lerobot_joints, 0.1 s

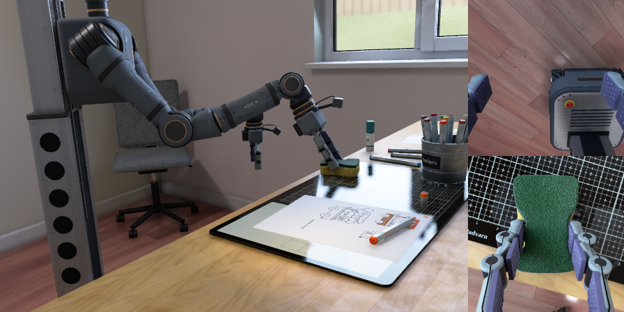R joints 35 4 77 -10 -85 27, 677 -304 792, 44 -25 -86, -50 -87 0, 44. L joints 21 0 78 0 -99 0, 532 217 650, 0 0 -100, 0 -100 0, 106. Torso joints 600. Camera 327 -1429 1109, 7 97 -24, 99 -9 -6
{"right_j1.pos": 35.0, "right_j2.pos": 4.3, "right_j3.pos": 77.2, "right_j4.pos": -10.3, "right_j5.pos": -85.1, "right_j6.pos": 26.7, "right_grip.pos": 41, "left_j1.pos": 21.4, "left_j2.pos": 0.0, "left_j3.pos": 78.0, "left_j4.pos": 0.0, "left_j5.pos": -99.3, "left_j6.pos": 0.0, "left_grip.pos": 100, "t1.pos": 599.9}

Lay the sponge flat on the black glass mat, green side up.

{"right_j1.pos": 30.6, "right_j2.pos": 8.1, "right_j3.pos": 82.7, "right_j4.pos": -6.3, "right_j5.pos": -86.4, "right_j6.pos": 26.3, "right_grip.pos": 40, "left_j1.pos": 21.5, "left_j2.pos": 0.0, "left_j3.pos": 78.0, "left_j4.pos": -0.1, "left_j5.pos": -99.4, "left_j6.pos": 0.1, "left_grip.pos": 100, "t1.pos": 599.7}
